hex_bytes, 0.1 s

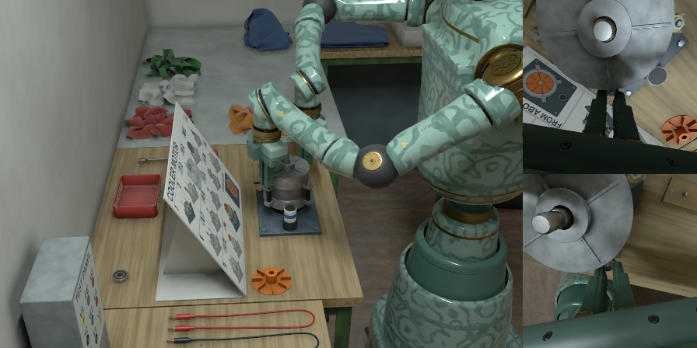R 108 831 1395, 1 100 0, -51 1 86, 9. L 6 830 1287, -1 100 0, 51 1 -86, 9. Base. Camera 946, 0 53 85, 100 1 0

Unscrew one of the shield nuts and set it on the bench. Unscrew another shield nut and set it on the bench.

7FD8148007FF80252CEF480180F7FF804801529EF3800800800
